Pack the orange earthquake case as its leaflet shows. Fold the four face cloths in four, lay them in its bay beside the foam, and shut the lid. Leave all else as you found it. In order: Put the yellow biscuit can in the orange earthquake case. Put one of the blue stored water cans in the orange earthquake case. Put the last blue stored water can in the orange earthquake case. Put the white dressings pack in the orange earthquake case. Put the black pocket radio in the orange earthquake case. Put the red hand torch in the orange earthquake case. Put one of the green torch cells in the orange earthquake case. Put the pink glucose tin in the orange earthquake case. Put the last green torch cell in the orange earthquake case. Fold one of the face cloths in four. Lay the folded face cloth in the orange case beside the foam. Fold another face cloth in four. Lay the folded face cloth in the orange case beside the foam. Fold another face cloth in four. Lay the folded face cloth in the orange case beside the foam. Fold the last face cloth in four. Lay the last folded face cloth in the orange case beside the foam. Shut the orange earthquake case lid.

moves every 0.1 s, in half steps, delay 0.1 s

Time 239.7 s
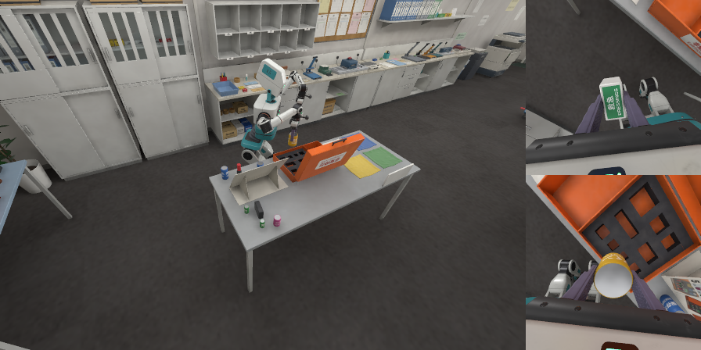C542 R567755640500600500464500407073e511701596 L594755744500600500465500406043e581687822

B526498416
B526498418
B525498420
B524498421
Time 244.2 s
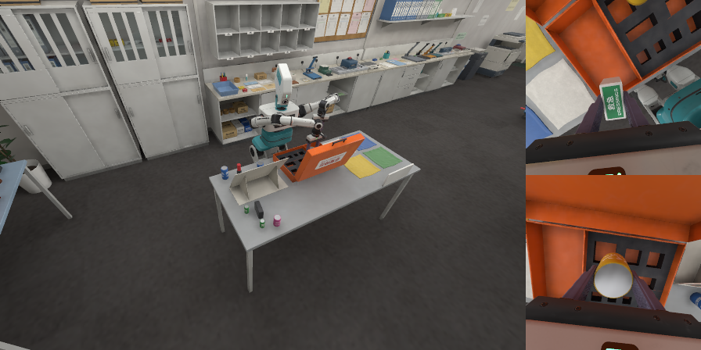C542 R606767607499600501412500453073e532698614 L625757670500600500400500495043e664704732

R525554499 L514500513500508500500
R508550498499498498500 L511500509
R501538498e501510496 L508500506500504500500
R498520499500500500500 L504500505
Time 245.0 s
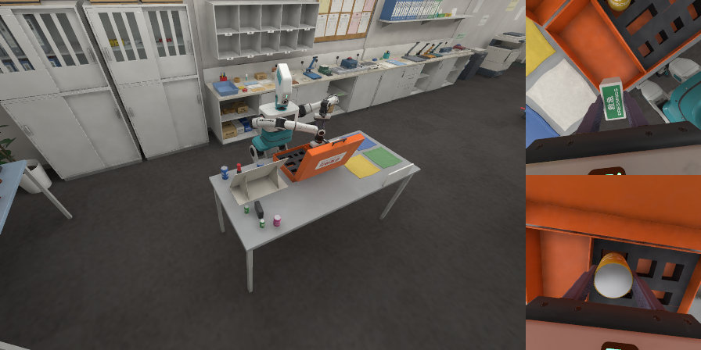C542 R613780607500600500412500452073e538705615 L629757673500600500400500503043e665708737

R501510498
R502516499
R500516500
R500514500
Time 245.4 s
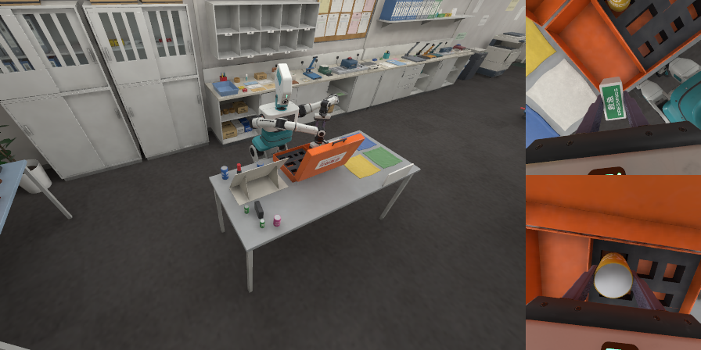C542 R613782606500600500412500452073e539707615 L629757673500600500400500502043e665707737

R500510500
hold
hold
L500500500
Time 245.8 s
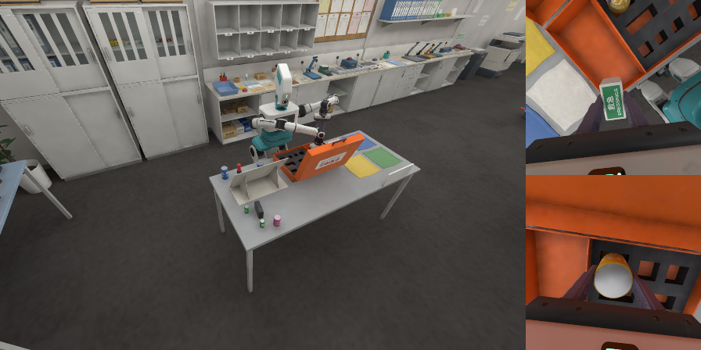C542 R613785606500600500412500452073e539708614 L629757673500600500400500502043e665707737

hold
R500500500
R500506500
R500516500
R500524500
R500528500
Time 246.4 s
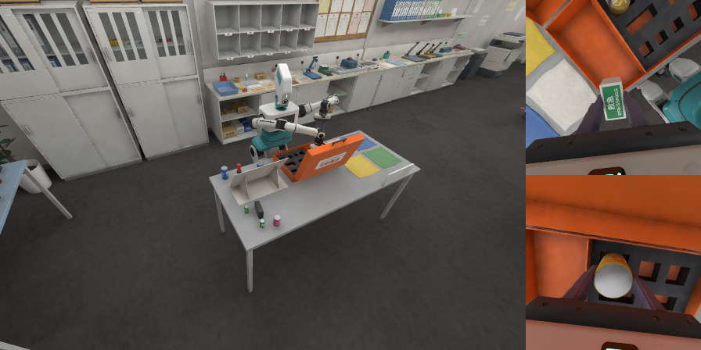C542 R613787606500600500412500452073e539709614 L629757673500600500400500502043e665707737

R500524500
R500516500
R500506500
hold
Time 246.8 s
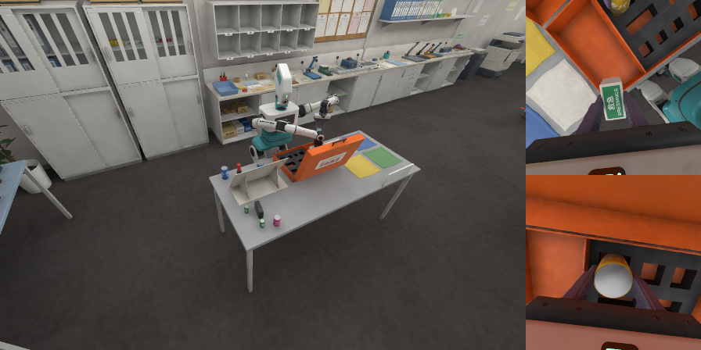C542 R613791606500600500412500452073e539711614 L629757673500600500400500502043e665707737

hold
R500504500500500500514
R500502500500500500511
R500500500
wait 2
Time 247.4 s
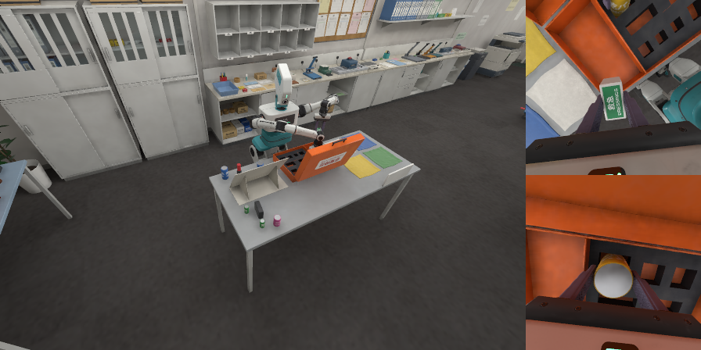C542 R613791607500600500412500452087e539711614 L629757673500600500400500502043e665708737

hold
hold
hold
R500480500
R500456500
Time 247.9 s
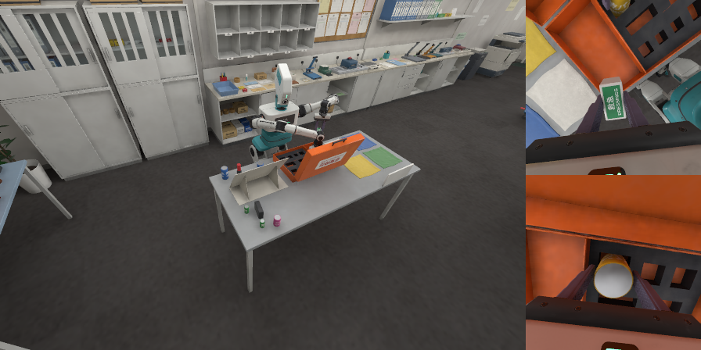C542 R613791607500600500412500452084e539711614 L629757673500600500400500502043e665707737

R498432501
R494422502
R479428500
R462446498e462452492
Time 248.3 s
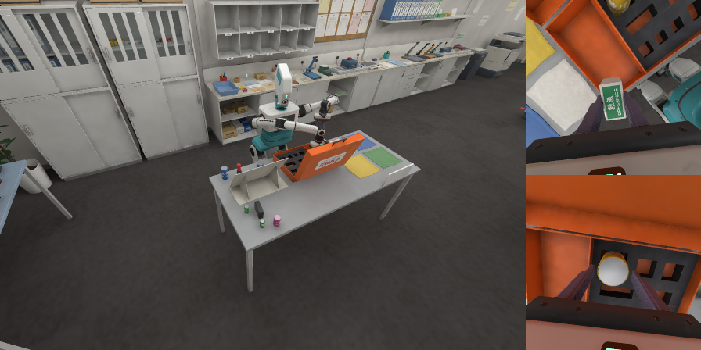C542 R613778607500600500412500452084e538705615 L629757673500600500400500502043e665707737

R438466495e441452477
R421480493
R412488492
R412488492
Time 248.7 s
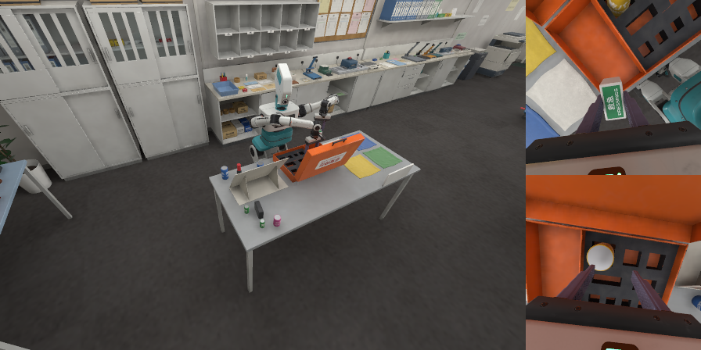C542 R600769606501600500412500452084e525695610 L629757673500600500400500502043e665707737

R412488492
R412488492e418478484
R412490492e420480488
R412490492e418488490
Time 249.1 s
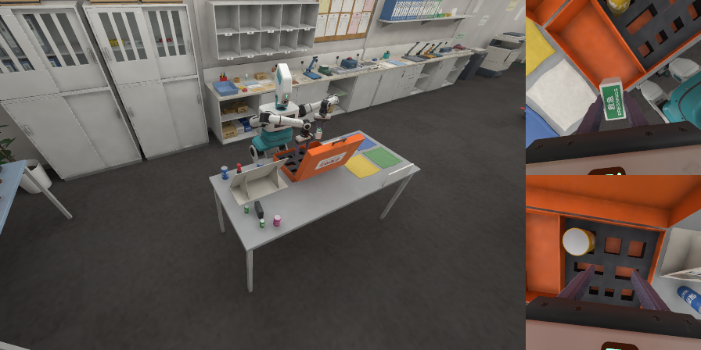C542 R581767604501600500412501452084e506689605 L629757673500600500400500502043e665707737

R411496488e418496490
R412502483e419502492
R413506481501502502500e419506494
R413508479e418512498
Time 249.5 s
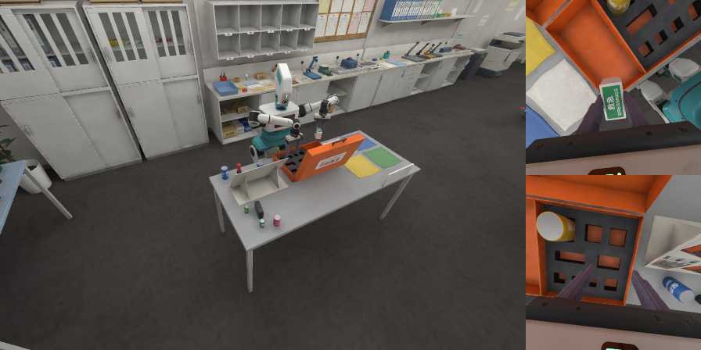C542 R562766602501600500412501452084e487688603 L629757673500600500400500502043e665707737

R415510479e420516502
R415510479
R415510479501502502500
R415510479
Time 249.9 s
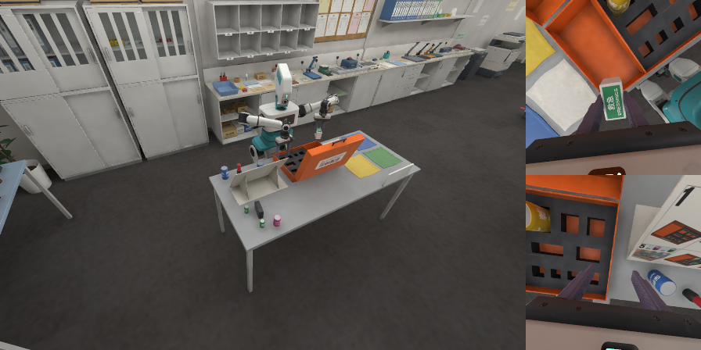C542 R543768598501600500412501453084e468692604 L629757673500600500400500502043e665707737

R415510479e422528518
R413510481501502502500
R413508481
R417510480
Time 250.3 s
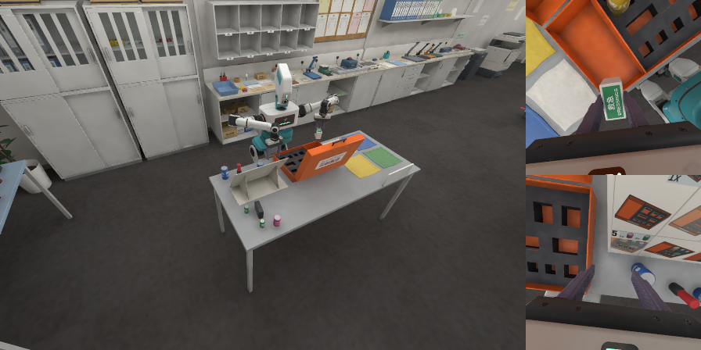C542 R524770593501600500411501454084e450699607 L629757673500600500400500502043e665707737

R424510480
R431508482499502502500
R444506485
R457504489
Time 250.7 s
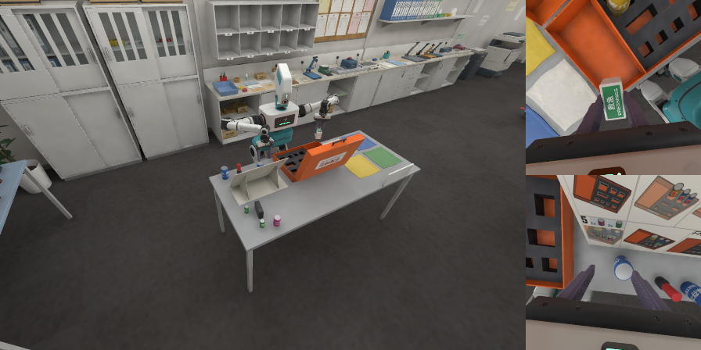C542 R507772589501600500411501455084e435711613 L629757673500600500400500502043e665707737

R477502494
R493500498
hold
hold
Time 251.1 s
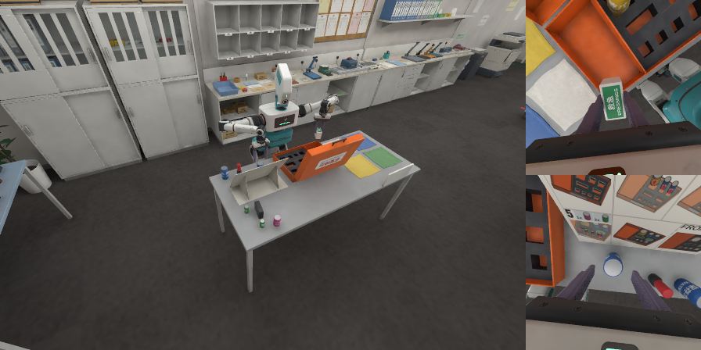C542 R501772588500600500411500455084e432715615 L629757673500600500400500502043e665707737

R500514500
R500530500
R500546500
R500556500
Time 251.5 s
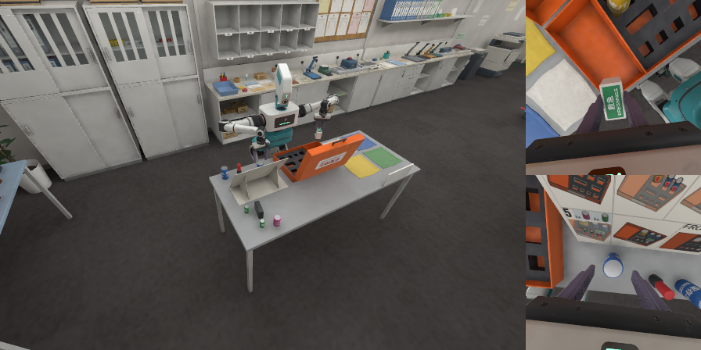C542 R501776588500600500411500455084e431716615 L629757673500600500400500502043e665707737

R500560500e493528498
R500558500e495528497
R500546500e496518499
R500530500e498514499
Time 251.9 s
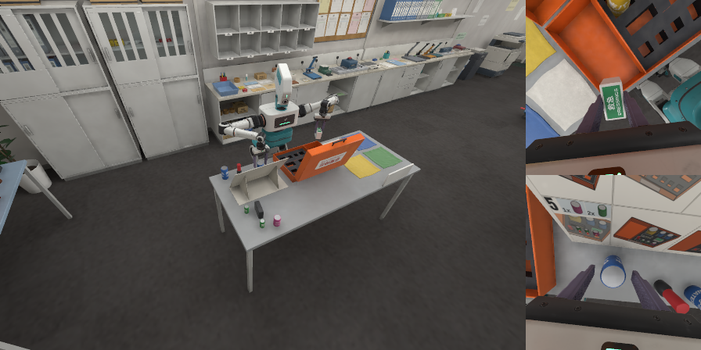C542 R501788588500600500411500455084e431721614 L629757673500600500400500502043e665707737

R500514500
hold
R500500500
hold
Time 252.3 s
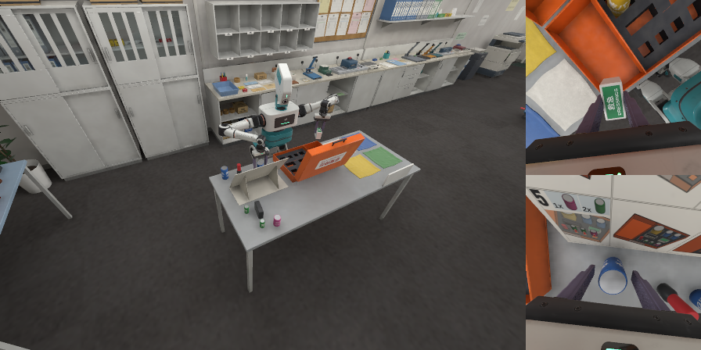C542 R501792588500600500411500455084e431722614 L629757673500600500400500502043e665707737

R500500500500500500460
R500500500500500500460
R500500500500500500460
R500500500500500500460
R500500500500500500460
R500500500500500500490
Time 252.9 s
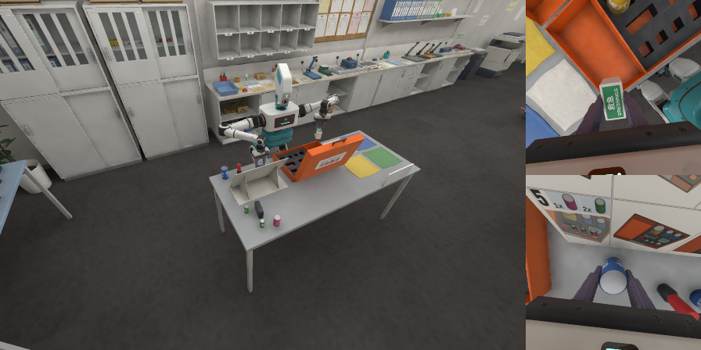C542 R501792588500600500411500455052e431723614 L629757673500600500400500502043e665707737

R500500500500500500490
R500500500500500500490
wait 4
R500480500
R500456500
R502432499
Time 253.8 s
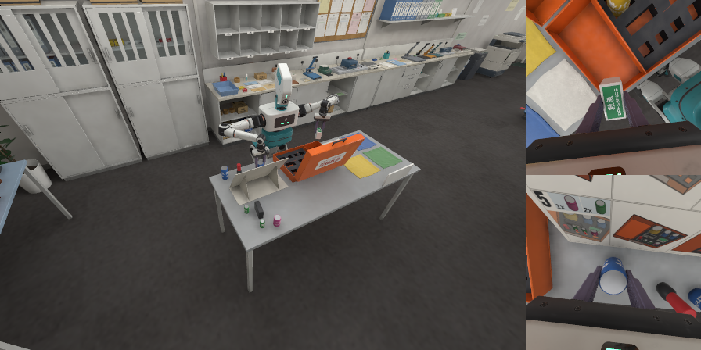C542 R501790588500600500411500455052e431722614 L629757673500600500400500502043e665707737

R504420501
R522426504
R541442507e534454480
R561458510e549446474
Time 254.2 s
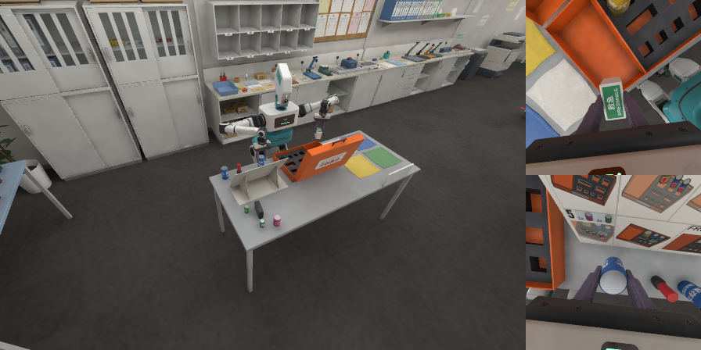C542 R504774589500600500411500455052e433718613 L629757673500600500400500502043e665707737

R575466514e560446470
R582470516e566450471
R584472516e570454474
R582476512e573458477
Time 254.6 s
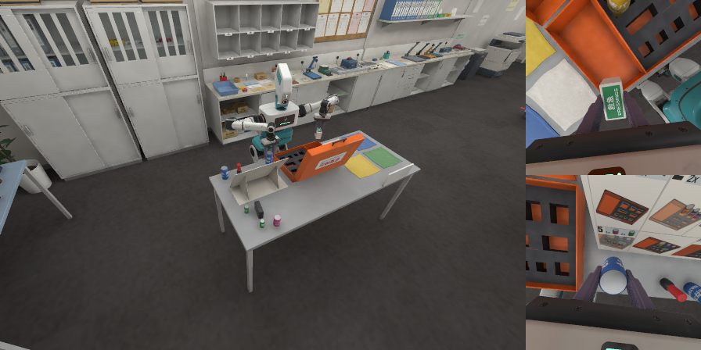C542 R521767591499600500411499455052e446706607 L629757673500600500400500502043e665707737

R584482509e574464481
R585492507e578472482
R587498506e580478483
R587500504499498498500e582482487
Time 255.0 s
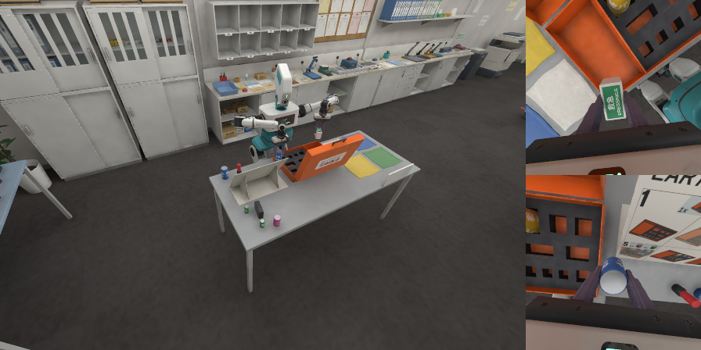C542 R539764593499600500411499455052e463698602 L629757673500600500400500502043e665707737

R587500504e581486492
R587500504499498498500e584490495
R587500504e584494497
R586502503499498498500e584498501
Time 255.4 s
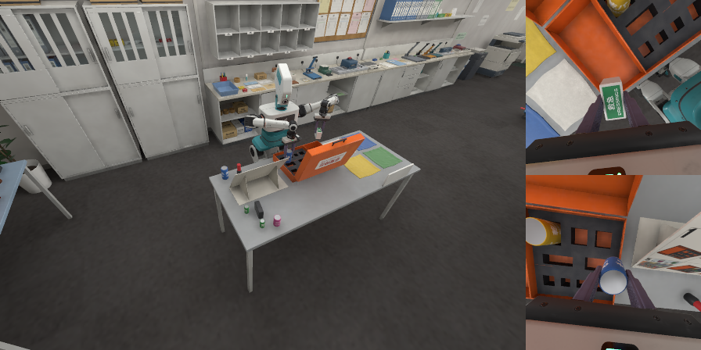C542 R559764594499600500411500454052e482694599 L629757673500600500400500502043e665707737

R586502503499498498500e585502507
R587500504e584504511
R587502504499498498500
R580516502
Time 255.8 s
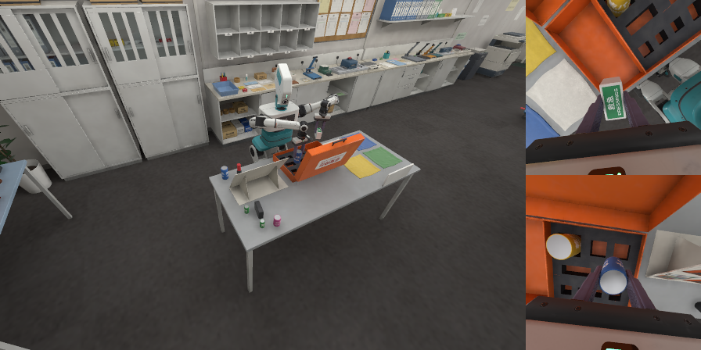C542 R578765594500600500412500453052e501695600 L629757673500600500400500502043e665707737

R567534502
R546548499
R524556497
R510552497
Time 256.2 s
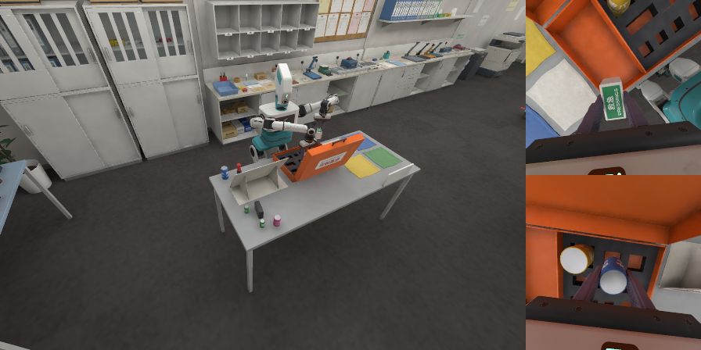C542 R591773595500600500412500453052e515700602 L629757673500600500400500502043e665707737

R502540499
R500520500
R498506501
hold
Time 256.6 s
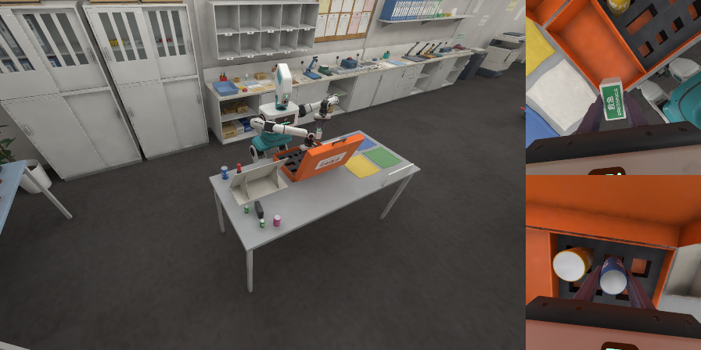C542 R591780594500600500412500453052e517704601 L629757673500600500400500502043e665707737

hold
R500502500
R500508500
R500514500
R500516500e504502501
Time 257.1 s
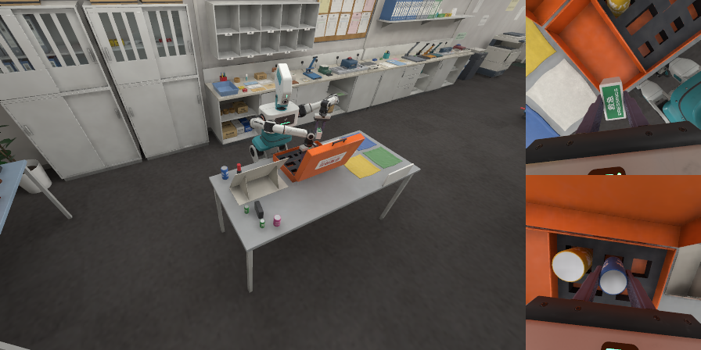C542 R591782594500600500412500453052e517705600 L629757673500600500400500502043e665707737

R498514501e504500501
R500508500
R500504500
hold
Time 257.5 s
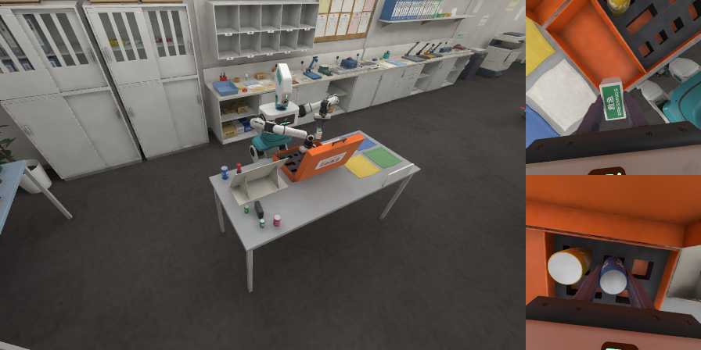C542 R591785594500600500412500452052e517705600 L629757673500600500400500502043e665707737

hold
hold
R500506500
R500512500
R500520500
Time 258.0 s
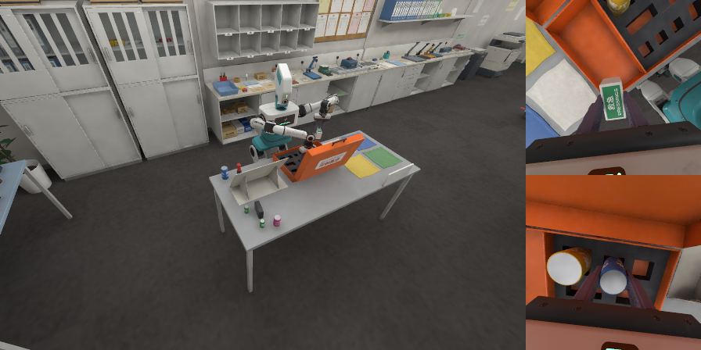C542 R591785594500600500412500453052e517706600 L629757673500600500400500502043e665707737

R500524500
R500522500
R500514500
hold
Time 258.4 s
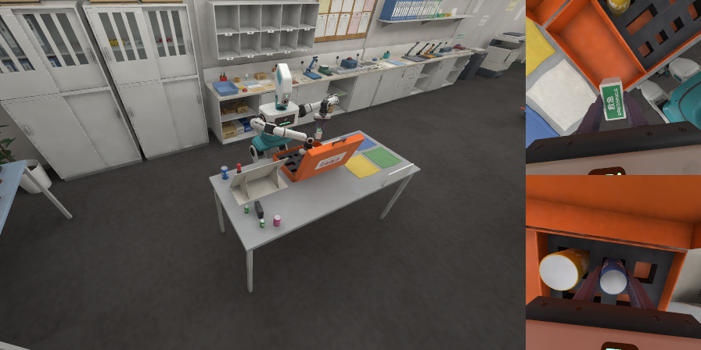C542 R591790594500600500412500453052e517708599 L629757673500600500400500502043e665707737

R500502500
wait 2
R500502500500500500515
R500502500500500500514
hold
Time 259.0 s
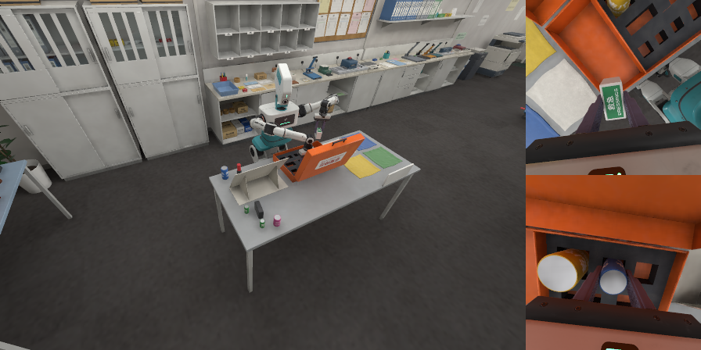C542 R591791594500600500412500453052e518709599 L629757673500600500400500502043e665707737

hold
hold
hold
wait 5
R500480500
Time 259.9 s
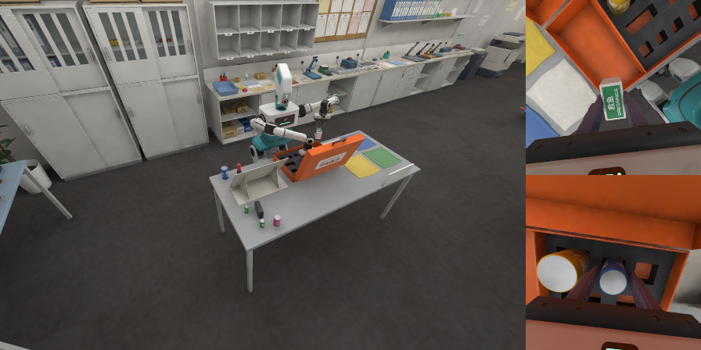C542 R591791594500600500412500453066e518709599 L629757673500600500400500502043e665707737

R499456502
R499432502
R496418501
R487420499e487460512
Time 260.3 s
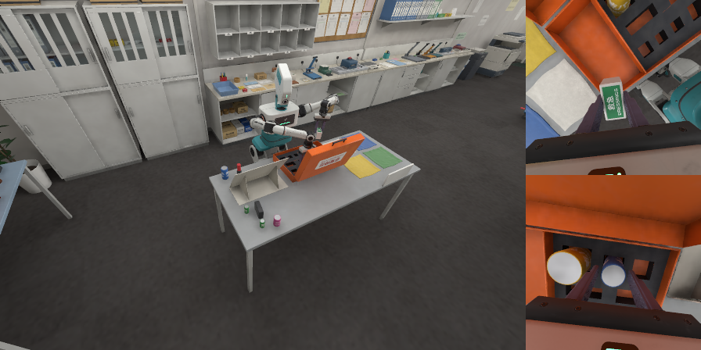C542 R591783595500600500412500453066e517705600 L629757673500600500400500502043e665707737

R473434501
R449458502500504500500
R424480503501506502500
R413490502501508502500
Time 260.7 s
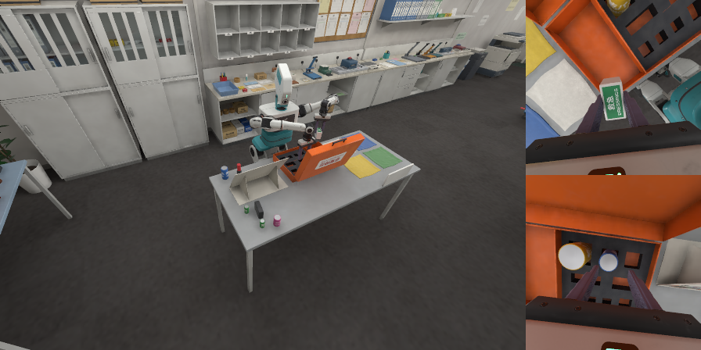C542 R585768595501600500411500454066e510697601 L629757673500600500400500502043e665707737

R411492502500508500500
R409494503502508499500e411488494
R407494502502508501500e413492500
R409494503501508502500e414498504
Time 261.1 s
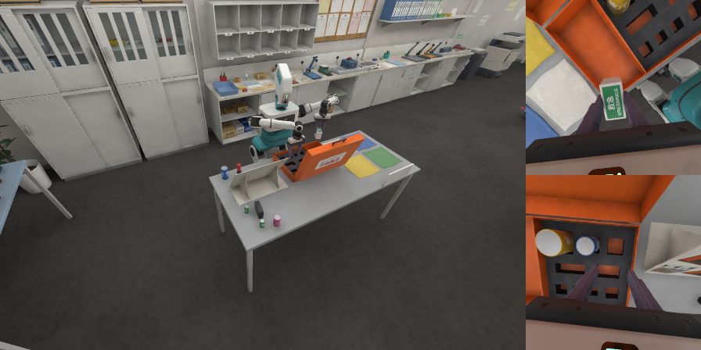C542 R566766596501600499409501459066e490694599 L629757673500600500400500502043e665707737

R409494503501508502500e415504508
R409492501501508502500e416508512
R409492501501508502500e415512514
R409494501501508502500e416518518
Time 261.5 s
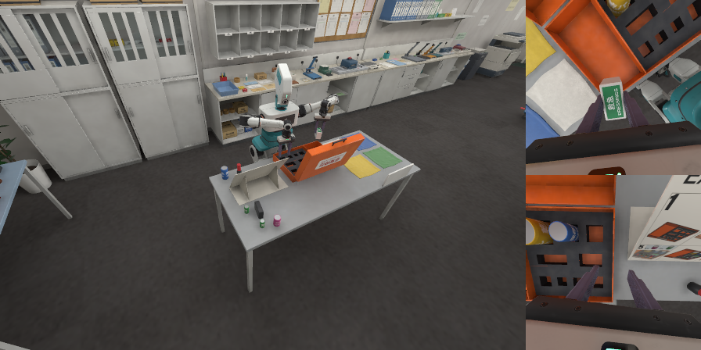C542 R546765597501600499407501464066e470695601 L629757673500600500400500502043e665708737

R410496497501508502500e419524521
R412500490502510501500e421532522
R412502483502512501500e424536526
R411504480501514502500
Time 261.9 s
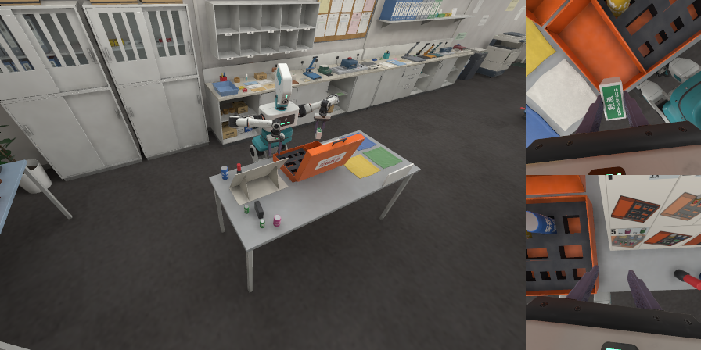C542 R526764596501600500404501471066e451701606 L629757673500600500400500502043e665707737

R411504480499514502500
R411506480501514504500
R412506477501514502500
R412504477501514502500
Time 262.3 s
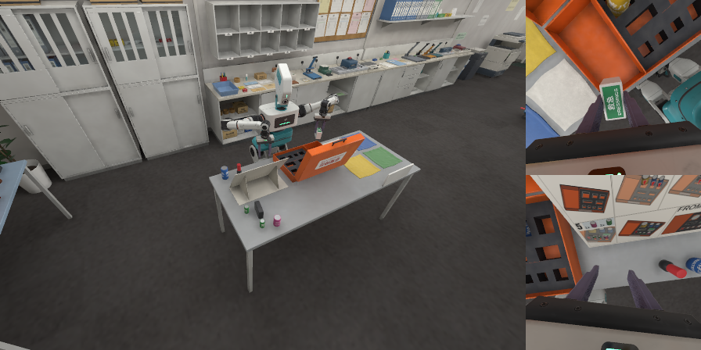C542 R506765592501600500402501481066e435712613 L629757673500600500400500502043e665707737

R410504478499514502500
R410504478499514502500
R417504478501514502500
R441502483
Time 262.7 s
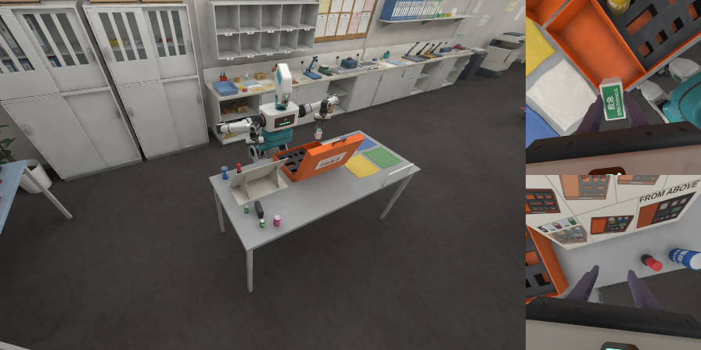C542 R487766588501600500400501491066e424725621 L629757673500600500400500502043e665707737

R468502490499504502500
R482500495499504502500
R484500496
R484500494501502502500
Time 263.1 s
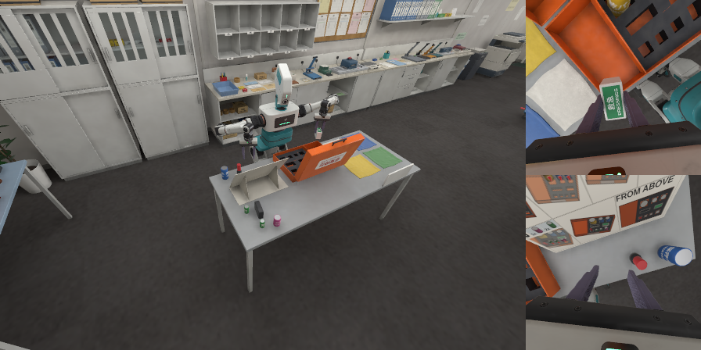C542 R478766586501600500400501496066e422730625 L629757673500600500400500502043e665707737

R484500494501502502500
R484500496500502500500
R484502496500504500500
R484502496
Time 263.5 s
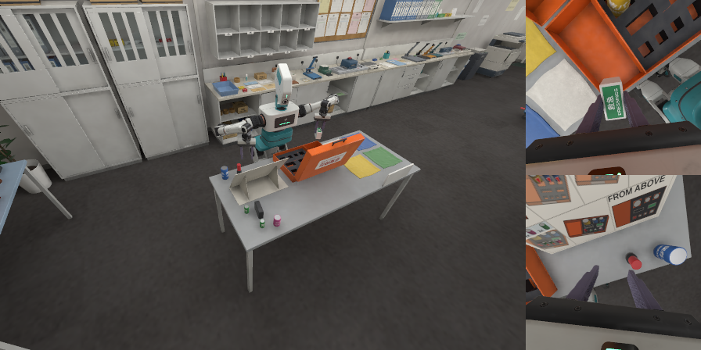C542 R475766585500600500400500497066e421732626 L629757673500600500400500502043e665707737

R484502496500502500500e496504507
R471502494498504501500e488498518 Le498496501
R444502487498510501500e482498532 Le498498499
R412504477501514502500e477500542
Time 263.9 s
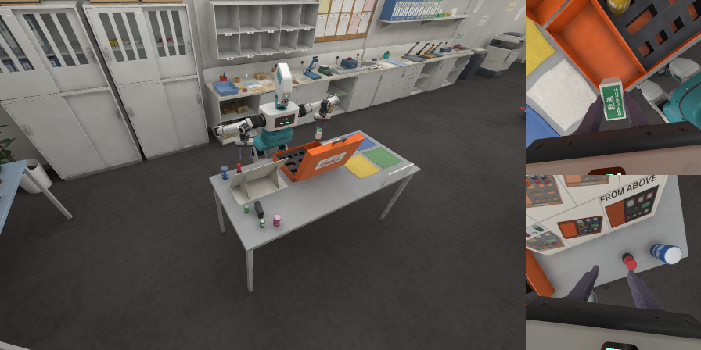C542 R471767584501600500400501500066e420733628 L629757673500600500400500502043e665707737

R393506468501516502500e475500544
R401510468500514500500e483502534
R416514468498512501500
R420514469499512502500
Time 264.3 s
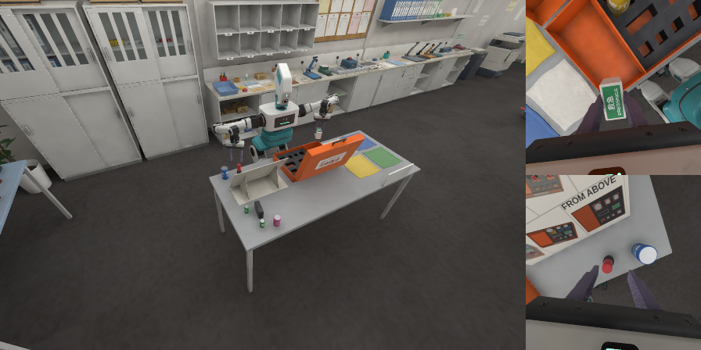C542 R452769579501600501400501510066e416733636 L629757673500600500400500502043e665707737

R425514469499510502500
R436512473498508501500
R450510479498508501500
R467506487
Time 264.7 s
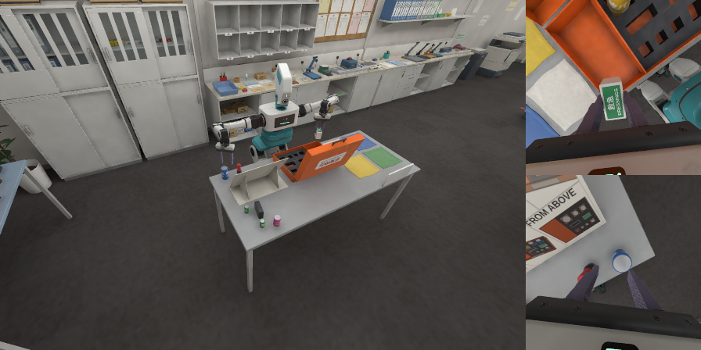C542 R436771572501600500402501517066e415733638 L629757673500600500400500502043e665707737

R483502492501502502500
hold
hold
hold
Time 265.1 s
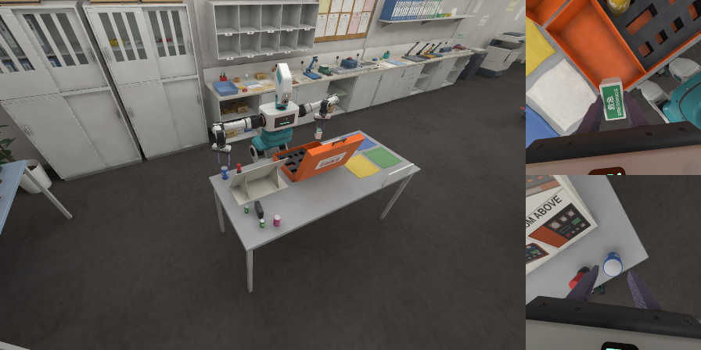C542 R431772571500600501402500520066e415733638 L629757673500600500400500502043e665707737

hold
R502516499498500501506
R500532500
R498544501
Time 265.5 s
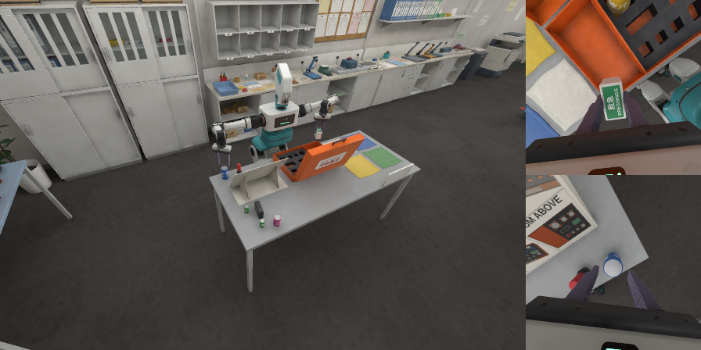C542 R431774570500600500402500520066e415733639 L629757673500600500400500502043e665707737

R500554500
R500560500
R499558502
R501546502
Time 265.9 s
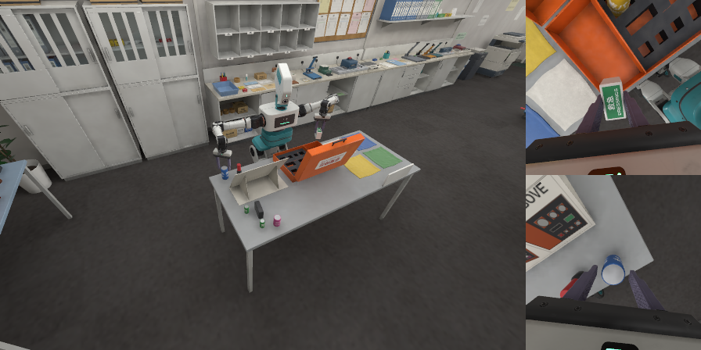C542 R431785571500600500402500520072e413733642 L629757673500600500400500502043e665707737

R500532500
R500516500
hold
hold
